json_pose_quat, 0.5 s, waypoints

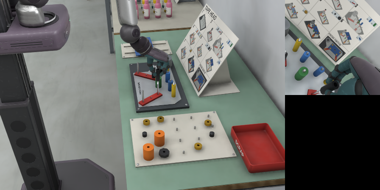R 494 -1 127, 0 0 -100, 98 22 0, 9, tips 15 34 124, 24 59 125, 6 58 125, -10 43 56, -22 42 51. Base. Camera 330 -1174 845, 7 82 -57, 99 -11 -3
{"arm": {"position": [0.494, -0.001, 0.127], "rotation": [0.001, 0.624, 0.781, -0.001], "gripper": 0.009, "thumb": [0.015, 0.034, 0.124], "index": [0.024, 0.059, 0.125], "middle": [0.006, 0.058, 0.125], "ring": [-0.010, 0.043, 0.056], "little": [-0.022, 0.042, 0.051]}, "base": [0.000, 0.000, 0.000]}

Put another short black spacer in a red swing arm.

{"arm": {"position": [0.495, -0.001, 0.116], "rotation": [0.005, 0.621, 0.784, 0.006], "gripper": 0.000, "thumb": [0.016, 0.042, 0.121], "index": [0.023, 0.054, 0.124], "middle": [0.006, 0.054, 0.123], "ring": [-0.010, 0.044, 0.056], "little": [-0.021, 0.041, 0.051]}}
